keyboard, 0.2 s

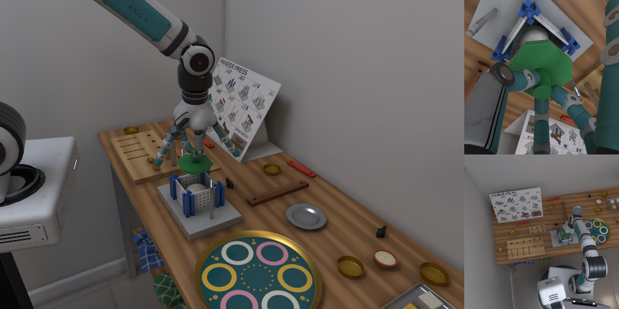R -82 413 751, -4 99 14, -26 -14 95, 17, tips 0 -17 146, 95 -31 143, 10 13 146, -9 13 146, -100 -32 140. Base. Camera 1416, 2 49 87, 100 -3 0

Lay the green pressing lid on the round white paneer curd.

> d2 f26 s2 x15
